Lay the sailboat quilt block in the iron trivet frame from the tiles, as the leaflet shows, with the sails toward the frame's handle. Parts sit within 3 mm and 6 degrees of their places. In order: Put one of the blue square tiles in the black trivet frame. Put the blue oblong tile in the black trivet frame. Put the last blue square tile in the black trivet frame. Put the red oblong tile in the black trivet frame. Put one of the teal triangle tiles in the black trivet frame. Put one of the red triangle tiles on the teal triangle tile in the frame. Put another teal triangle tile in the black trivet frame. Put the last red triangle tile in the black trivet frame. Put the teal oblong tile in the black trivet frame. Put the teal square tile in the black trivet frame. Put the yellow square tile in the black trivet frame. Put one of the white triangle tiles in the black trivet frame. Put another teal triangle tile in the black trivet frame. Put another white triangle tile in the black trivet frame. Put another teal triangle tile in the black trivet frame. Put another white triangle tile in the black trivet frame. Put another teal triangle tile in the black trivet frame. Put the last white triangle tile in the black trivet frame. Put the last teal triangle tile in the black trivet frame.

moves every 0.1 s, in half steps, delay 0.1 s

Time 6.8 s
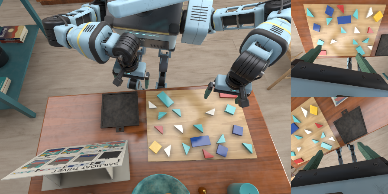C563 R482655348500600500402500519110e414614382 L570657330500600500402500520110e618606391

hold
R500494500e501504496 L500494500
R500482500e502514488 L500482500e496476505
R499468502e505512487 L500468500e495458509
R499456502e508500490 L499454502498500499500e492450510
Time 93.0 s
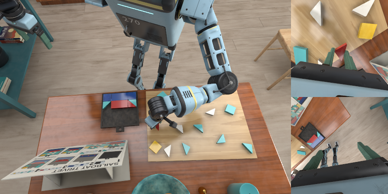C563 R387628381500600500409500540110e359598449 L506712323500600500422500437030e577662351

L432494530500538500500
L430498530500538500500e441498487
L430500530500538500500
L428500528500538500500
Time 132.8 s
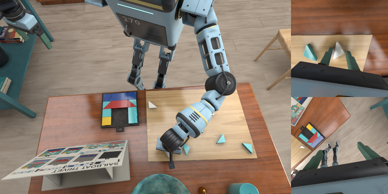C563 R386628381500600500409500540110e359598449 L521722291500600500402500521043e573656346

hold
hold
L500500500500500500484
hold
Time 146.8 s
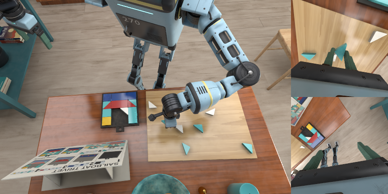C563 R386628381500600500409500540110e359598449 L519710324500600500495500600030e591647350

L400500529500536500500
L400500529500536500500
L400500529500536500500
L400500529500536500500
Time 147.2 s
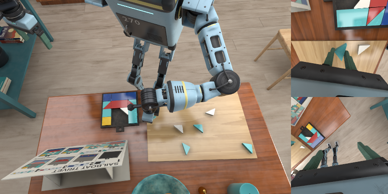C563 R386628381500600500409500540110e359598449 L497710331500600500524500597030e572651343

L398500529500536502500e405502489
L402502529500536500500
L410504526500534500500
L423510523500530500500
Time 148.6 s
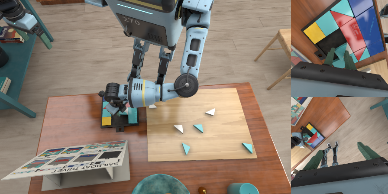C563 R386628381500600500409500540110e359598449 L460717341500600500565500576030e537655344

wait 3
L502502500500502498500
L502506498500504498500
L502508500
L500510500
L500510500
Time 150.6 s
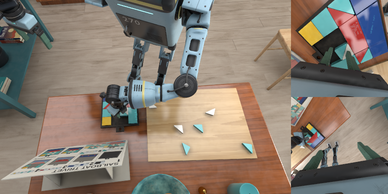C563 R386628381500600500409500540110e359598449 L461721341501600500566500575042e536657345

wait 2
L504482500
L512464499
L534454500500496500500
L560454501500492500500e562476483
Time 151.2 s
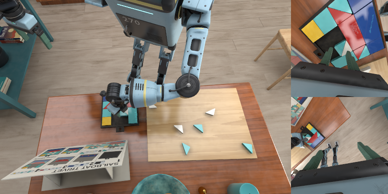C563 R386628381500600500409500540110e359598449 L463716341501600500566500575042e538655344

L581466499500488502500e584480486
L597484499502486500500
L603496500502482498500
L601498499500476500500
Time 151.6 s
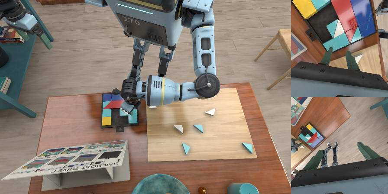C563 R387628381500600500409500540110e359598449 L482710341500600500558500581042e556652341

L603500500500472500500
L605502500500470500500
L603502500500468500500
L602502502502466500500
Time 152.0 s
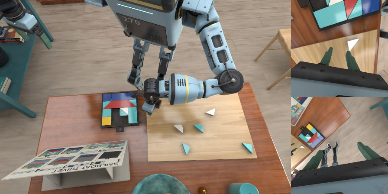C563 R386628381500600500409500540110e359598449 L505710341500600499539501592042e578650345

L600500501502466500500
L601500499500466500500e590466545
L603500500500466500500e585456548
L605500500500466500500
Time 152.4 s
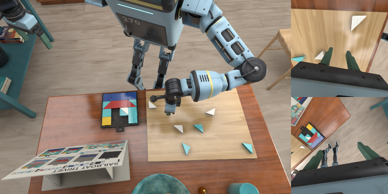C563 R386628381500600500409500540110e359598449 L527710341499600499513501599042e600645354

L603500500500466500500
L603502500502466500500
L600502501502468500500
L603500500500468500500
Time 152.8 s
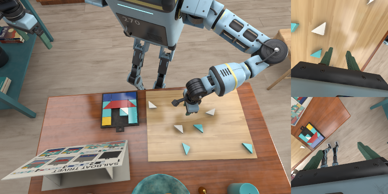C563 R387628381500600500409500540110e359598449 L550710341499600500487500599042e617634368

L602500502500472500500
L599502501500478498500
L591508500500482500500
L579514499500486500500
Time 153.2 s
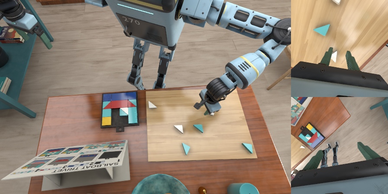C563 R387628381500600500409500540110e359598449 L572710341500600500467500594042e627622381

L558520501500490500500
L538526500500494500500
L520526500
L506520501
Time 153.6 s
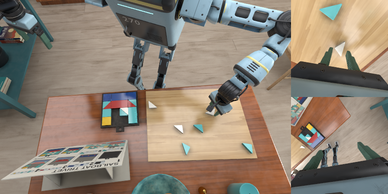C563 R387628381500600500409500540110e359598449 L584715341499600500461500592042e629617387

L500510500
hold
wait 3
L500500500500498500500
hold
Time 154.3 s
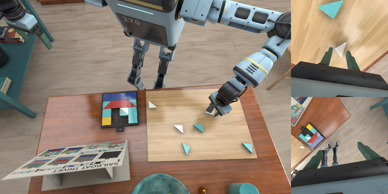C563 R386628381500600500409500540110e359598449 L584717341499600500461500592042e629618386

hold
L500508500
L500516500502498498500
L500520500
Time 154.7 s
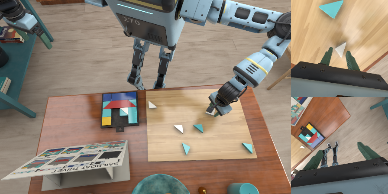C563 R386628381500600500409500540110e359598449 L584718341499600499460500592042e629618386

L502518500
L500514502
L500508500
hold
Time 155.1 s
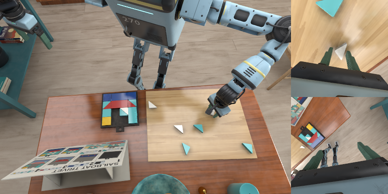C563 R387628381500600500409500540110e359598449 L584722342500600501459499591042e628621384

L500500500
hold
hold
L500500500500500500484
hold
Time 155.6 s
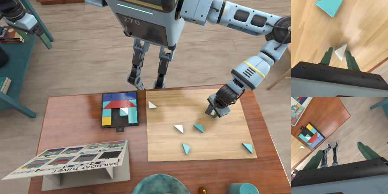C563 R386628381500600500409500540110e359598449 L584722342500600501459500591042e628621384

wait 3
L500500500500500500495
hold
hold
L498484500
L492466499
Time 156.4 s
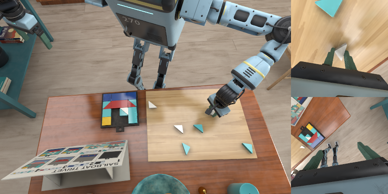C563 R386628381500600500409500540110e359598449 L584722342500600501459500591030e628621384

L476454501498492500500
L457454503500482500500
L437464501500474500500
L421478501500468500500
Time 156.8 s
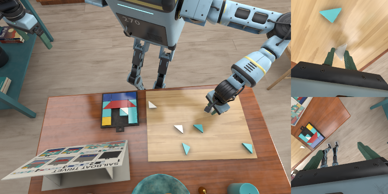C563 R387628381500600500409500540110e359598449 L579713342500600500453500588030e628619385

L413490502500464500500
L411496502500462500500
L411498502500464500500
L413500502500464500500e458542445
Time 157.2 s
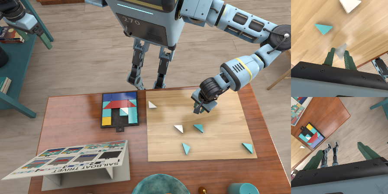C563 R386628381500600500409500540110e359598449 L561710342500600500432500573030e624628376

L413500502500464502500
L413498502498464502500
L413500504500464500500
L413500504500462500500
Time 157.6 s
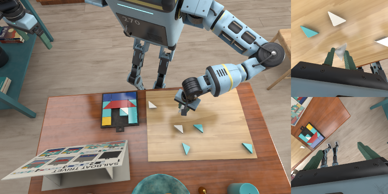C563 R386628381500600500409500540110e359598449 L541710343500600500414500552030e613637364

L413500502498462500500
L411500502498464500500
L411500504500464500500e422534461
L413500504500464502500e420530465
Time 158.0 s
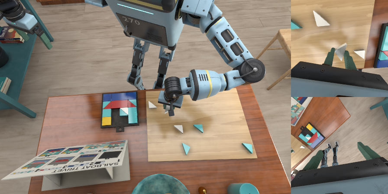C563 R387628381500600500409500540110e359598449 L522710343501600500403501525030e597648354

L413500502500464502500e419530471
L413500504500464500500e416530476
L413498504498464500500e413524482
L413500504498464502500
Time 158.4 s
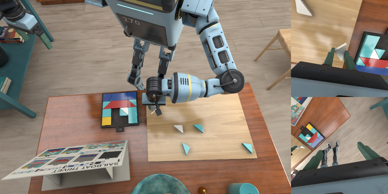C563 R387628381500600500409500540110e359598449 L502710344501600501400501498030e579654347

L413500504500464502500
L413500502500462500500
L413498502498464500500
L413498504498464502500
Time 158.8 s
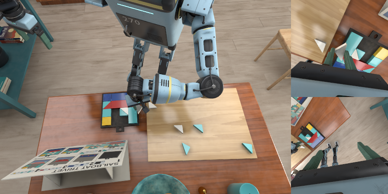C563 R387628381500600500409500540110e359598449 L483710345501600501405501469030e559659345

L415502504498464502500e417506507
L421504503500464500500e422502509
L431508502500464502500e430506514
L441514501498464502500e444508518
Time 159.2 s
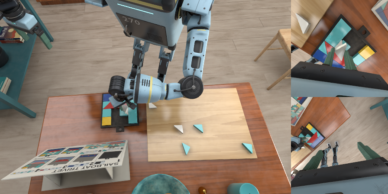C563 R386628381500600500409500540110e359598449 L464711345501600500417501444030e540661347

L457522503498470502500e458510517
L471526503500476500500e472512513
L488524501500486500500e487510509
L496516500
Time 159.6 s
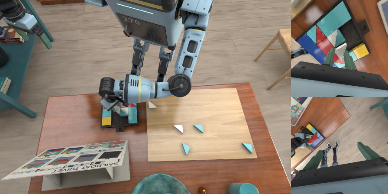C563 R386628381500600500409500540110e359598449 L454715346501600500433501426030e530663350

L500508498
hold
hold
hold
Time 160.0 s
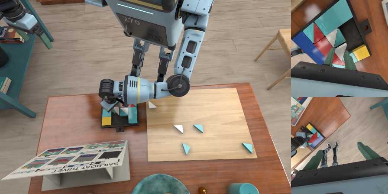C563 R386628381500600500409500540110e359598449 L454718346501600500434500425030e530664351

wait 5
L500504502500498500500
L500508502500496502500
L498510500
L500510500
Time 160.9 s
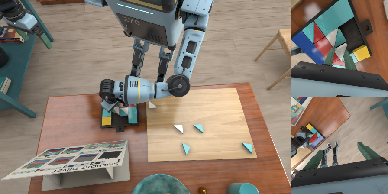C563 R386628381500600500409500540110e359598449 L454719346500600500435500424030e530665351

L500510502
L500510500
L502508500
L502506500
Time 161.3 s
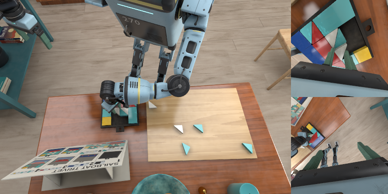C563 R386628381500600500409500540110e359598449 L454721346500600500435500424030e530666352

hold
L500502500
hold
hold
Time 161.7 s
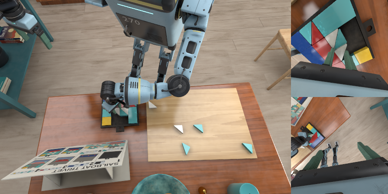C563 R386628381500600500409500540110e359598449 L454722346500600500435500424030e530666352

hold
L500500500500500500512
hold
hold
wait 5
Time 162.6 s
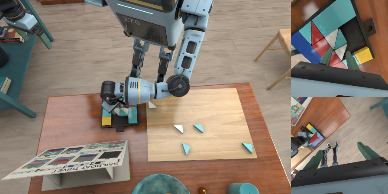C563 R386628381500600500409500540110e359598449 L454722346500600500435500424042e530666352

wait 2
L504480498
L513462495
L536452488
L562454483
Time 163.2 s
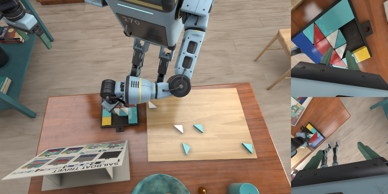C563 R386628381500600500409500540110e359598449 L455717346500600500435499424042e532665351

L585468476e579486477
L596486471502502498500e593488482
L600496469502504498500e596492491
L602500471e599490499
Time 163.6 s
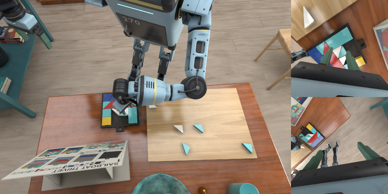C563 R387628381500600500409500540110e359598449 L472710340500600500435500424042e549662346

L602500469500504500500e598486503
L602500469500504500500e596482509
L604502470502504498500e595480515
L602500469500506500500e590474518
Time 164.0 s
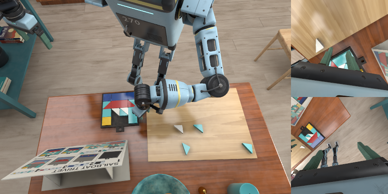C563 R386628381500600500409500540110e359598449 L495710334500600500433500426042e571659347

L600502471500506500500
L602500469500506498500
L602500469502506498500
L602502469502506500500
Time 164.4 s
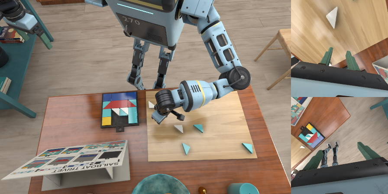C563 R387628381500600500409500540110e359598449 L518710327500600500429500429042e590653352

L602500469500506500500
L604500470500506500500
L602500469500506500500
L602500471500506498500
